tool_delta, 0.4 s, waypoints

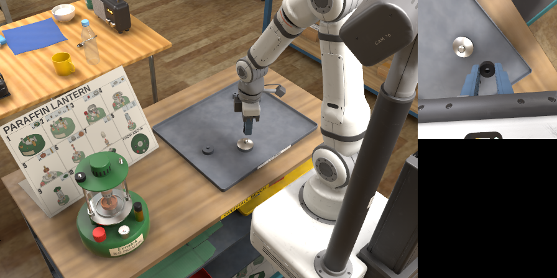R 119 922 1009, 1 100 0, 5 0 -100, 24. Base. Camera 1074, 0 69 72, 100 0 0

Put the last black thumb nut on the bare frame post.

R379575445499499454477 B500500500
